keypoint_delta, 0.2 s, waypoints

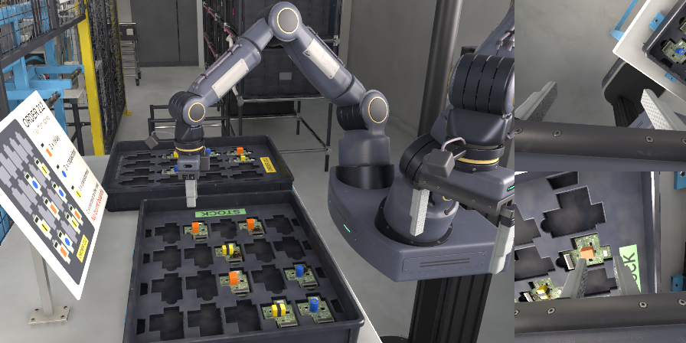R -154 513 1054, 0 100 0, -4 0 100, 34. L 277 349 579, 0 100 1, -61 0 79, 110. Base. Camera 624, 0 39 92, 100 -1 0

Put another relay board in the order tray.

R506509478506500500495499499 L500500500
